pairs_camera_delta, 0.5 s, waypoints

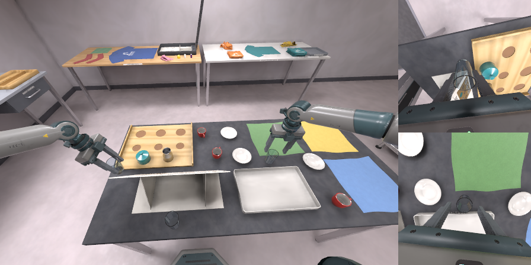R 402 93 771, 1 69 72, 99 8 -9, 82. L -392 159 704, 39 64 66, 0 -72 70, 55. Base. Camera 732, -1 -69 -72

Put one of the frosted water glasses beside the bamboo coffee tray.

R: position x=+0 y=+0 z=+0 | L: position x=+9 y=-119 z=+130 rotation rx=+0.5 ry=-2.2 rz=-1.7 grip=-4 | base forward=+0 left=+0 turn_left=+0.0
